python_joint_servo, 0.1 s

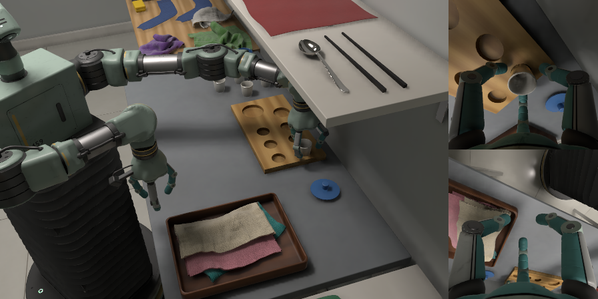R joints 105 4 -94 89 -109 105 91, 461 60 114, 0 0 -100, -76 64 0, 50, tips 0 -33 147, 29 16 146, -29 17 146. L joints 92 44 -93 38 -124 104 1, 617 523 43, 7 5 -100, 76 64 9, 61, tips 0 39 146, 33 -19 146, -33 -20 146. Torso joints 244. Base. Camera 1114 -369 899, -52 55 -65, 76 64 -6
right.servo_j([1.825, 0.077, -1.647, 1.553, -1.900, 1.838, 1.580])
right.gripper.move(0.050)
right.move_thumb(0.000, -0.033, 0.147)
right.move_index(0.029, 0.016, 0.146)
right.move_middle(-0.029, 0.017, 0.146)
left.servo_j([1.609, 0.770, -1.616, 0.667, -2.160, 1.820, 0.022])
left.gripper.move(0.061)
left.move_thumb(0.000, 0.039, 0.146)
left.move_index(0.033, -0.019, 0.146)
left.move_middle(-0.033, -0.020, 0.146)
torso.move(0.244)
base.move(0.000, 0.000, 0.000)

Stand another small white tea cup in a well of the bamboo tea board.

right.servo_j([1.825, 0.077, -1.647, 1.552, -1.899, 1.838, 1.579])
right.gripper.move(0.051)
right.move_thumb(0.000, -0.033, 0.146)
right.move_index(0.028, 0.016, 0.146)
left.gripper.move(0.062)
